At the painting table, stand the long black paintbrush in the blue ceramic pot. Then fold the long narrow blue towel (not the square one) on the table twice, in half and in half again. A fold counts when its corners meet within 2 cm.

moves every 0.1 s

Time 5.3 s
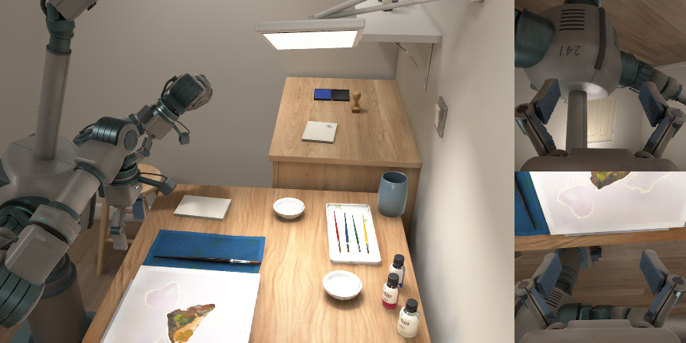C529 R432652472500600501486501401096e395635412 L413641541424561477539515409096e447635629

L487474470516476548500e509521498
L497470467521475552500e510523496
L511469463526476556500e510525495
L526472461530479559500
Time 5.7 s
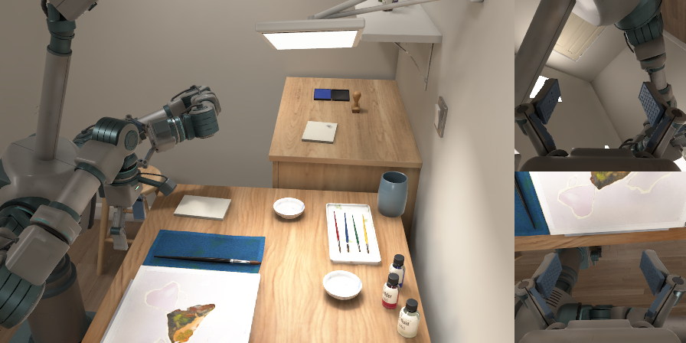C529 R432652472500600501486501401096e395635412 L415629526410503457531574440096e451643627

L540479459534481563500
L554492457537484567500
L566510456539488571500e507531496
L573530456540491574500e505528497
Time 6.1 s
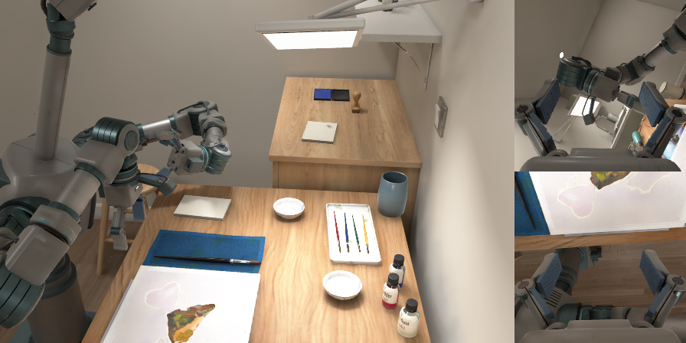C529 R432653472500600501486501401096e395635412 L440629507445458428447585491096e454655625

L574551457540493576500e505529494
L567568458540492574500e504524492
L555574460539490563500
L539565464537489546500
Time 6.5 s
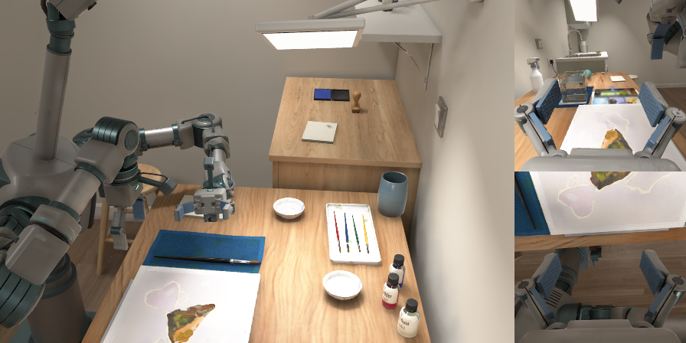C529 R432652472500600501486501401096e395635412 L465654490489472405401508509096e456663621

L527554470535488530500
L520544477535488521500
L516539486534488517500e503476474
L512536495533487516500e501479477
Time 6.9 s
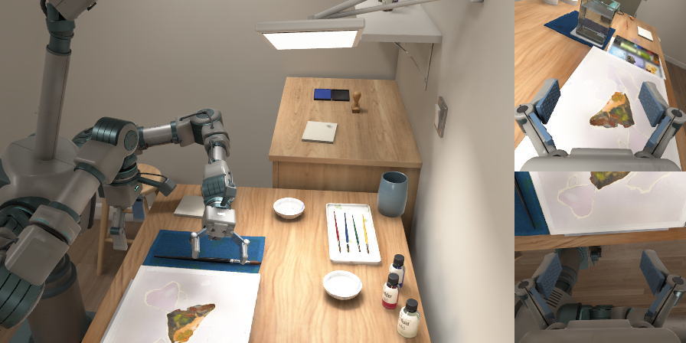C529 R432652472500600501486501401096e395635412 L475675480508522403405471486096e458655612

L510535505532486517500e499477479
L510529515531484518500e497474481
L508526523530482519500
L506520529528481519500
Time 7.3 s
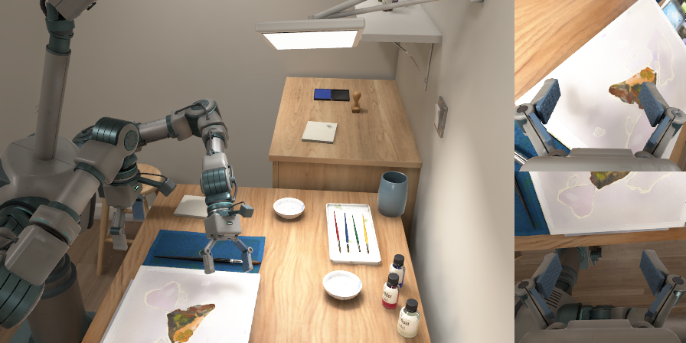C529 R432653472500600501486501401096e395635412 L480691486516570430426461445096e457645604

L503514533526481518500
L499508535524481516500
L495503534523481515500e493481485
L493498533521483513500e493480484
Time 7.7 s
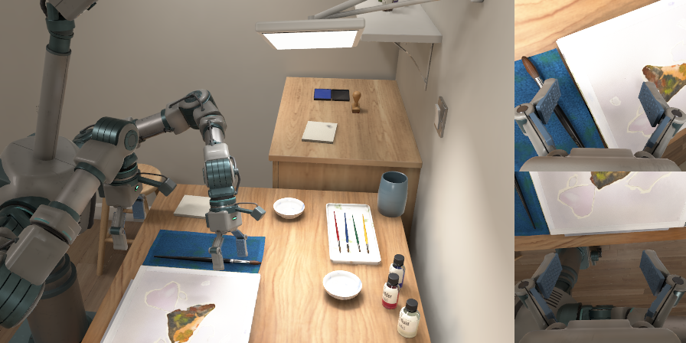C529 R432652472500600501486501401096e395635412 L479694501511592463456471415096e454636599

L491494530519485512500
L491492528517486510500
L491490524515488509500
L490490521513490508500
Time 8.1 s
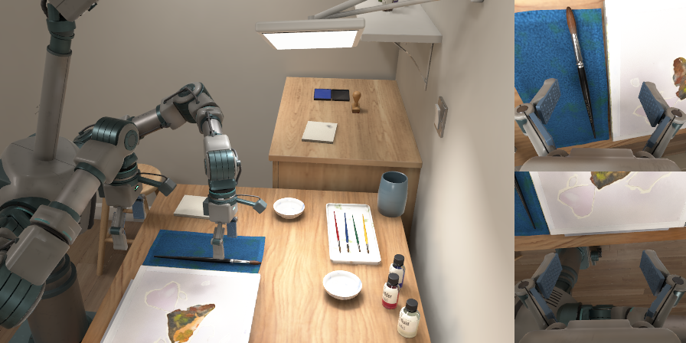C529 R432652472500600501486501401096e395635412 L476691512501599488477488403096e452629596

L491490517511492506500
L493491514509493504500
L494492510507495503500e497495492
L496494507504497502500e499498494
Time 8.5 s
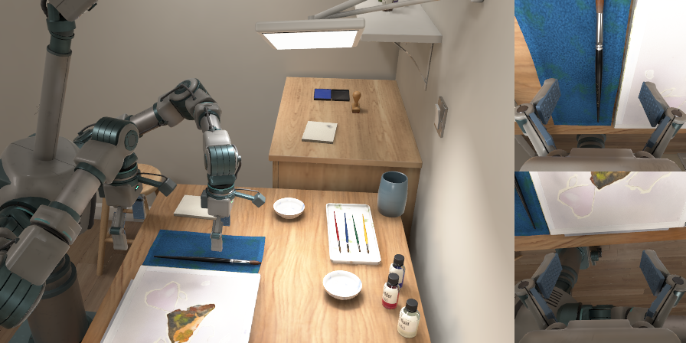C529 R432652472500600501486501401096e395635412 L473688517496600500487499401096e450626594

L497497504e500500496
L499499502501500501500
hold
L499498501
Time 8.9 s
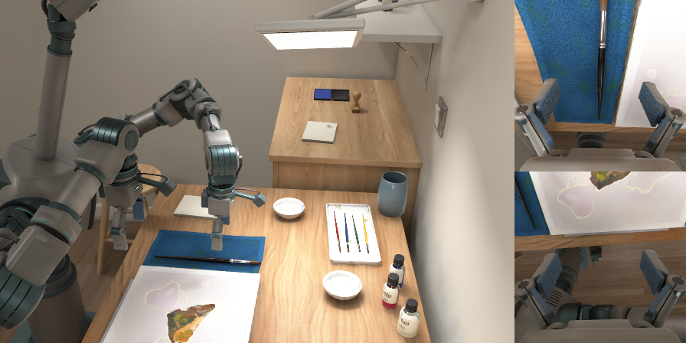C529 R432653472500600501486501401096e395635412 L473688517494600501487501401096e449625593

hold
L499499501499500500493
L500502501
L499506501500500500472
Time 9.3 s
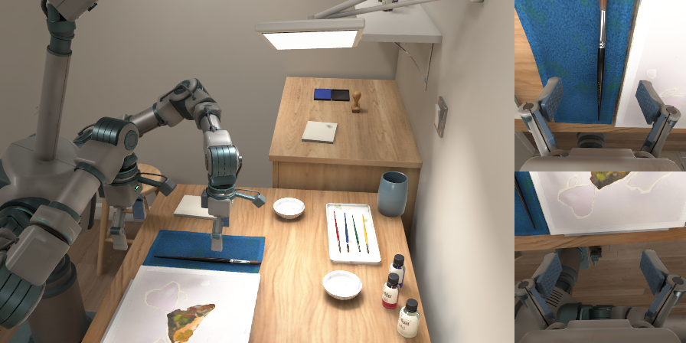C529 R432652472500600501486501401096e395635412 L473689517494600501487500401087e450626593

L499511500
L499517500500500499462
L499522500
L499523500499500500469
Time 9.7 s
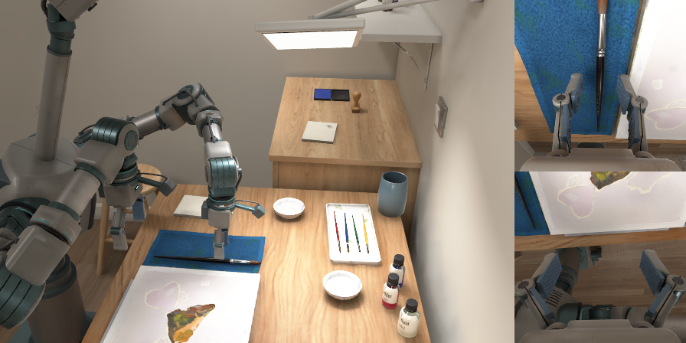C529 R432652472500600501486501401096e395635412 L473698517495600501487500401040e451629593

L499523500e505511495
L499520501
L499515501
L499510501
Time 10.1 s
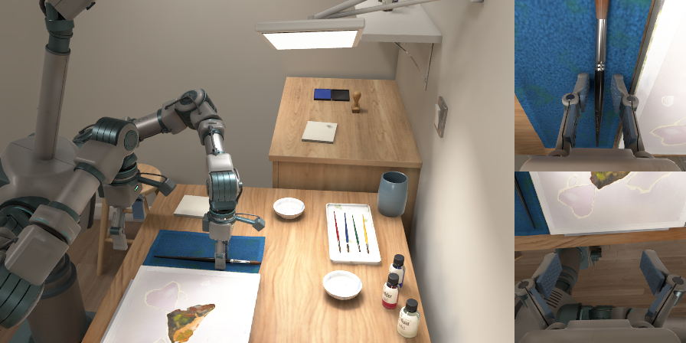C529 R432652472500600501486501401096e395635412 L473706517495600500487500401029e453633592

hold
L499503501500500500497
L500503501500500500496
L499503501500500500509
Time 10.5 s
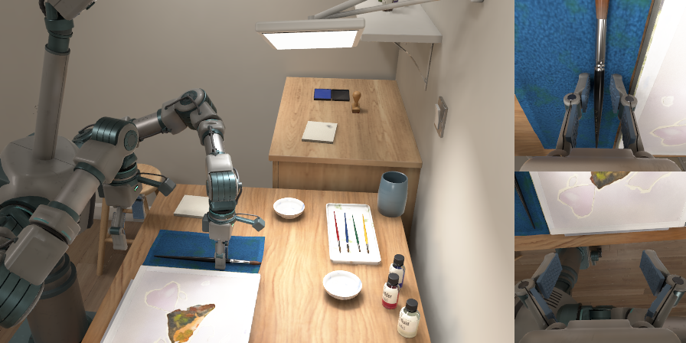C529 R432652472500600501486501401096e395635412 L473706517495600500488499401026e453633592

hold
hold
L499499502
L499495502500500500490
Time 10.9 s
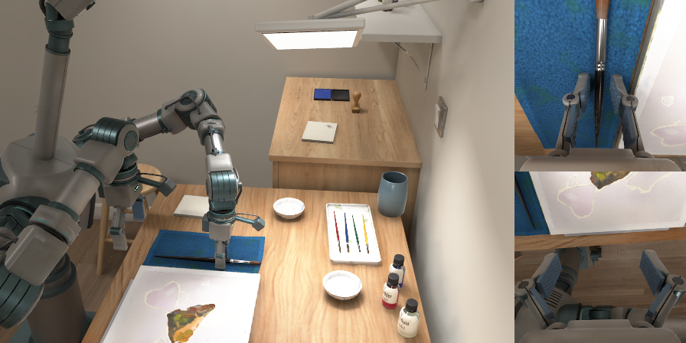C529 R432653472500600501486501401096e395635412 L473706517495600500488499401027e453633592

hold
L499497501
L499497501500500500497
hold
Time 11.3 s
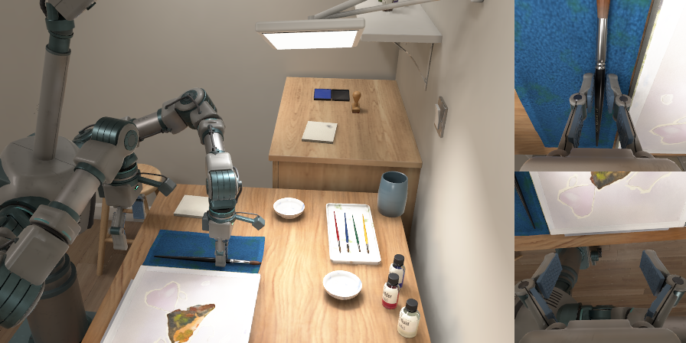C529 R432652472500600501486501401096e395635412 L473705517495600500488499401015e453633592

hold
L499499501500500500485
hold
hold
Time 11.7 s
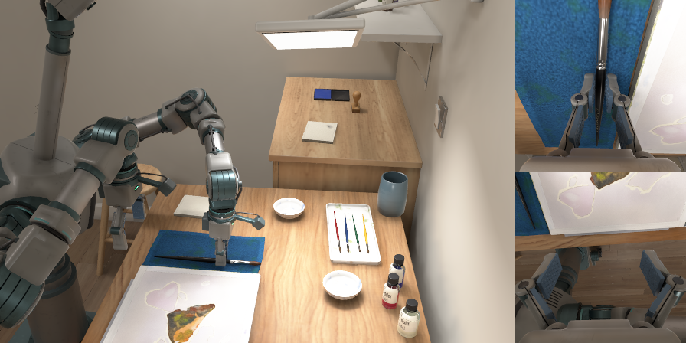C529 R432652472500600501486501401096e395635412 L473705517495600500488500401013e453633592

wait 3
L499497501
L499493501
L500487501
L500478501
